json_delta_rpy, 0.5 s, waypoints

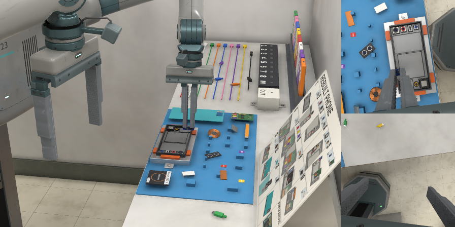R 523 -323 314, 0 0 -100, 0 -100 0, 128. L 491 253 61, 7 -20 -98, -96 -28 -1, 8. Base. Camera 1047 -1011 768, -39 81 -44, 90 43 -1

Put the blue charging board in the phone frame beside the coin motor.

{"right": {"position": {"x": 0.3, "y": 0.0, "z": 0.0}}, "left": {"position": {"x": -24.0, "y": 31.2, "z": -10.8}, "rotation": {"roll": 0.1, "pitch": 0.6, "yaw": 0.0}, "grip": 0.06}, "base": {"forward": -0.1, "left": 0.0, "turn_left": 0.0}}
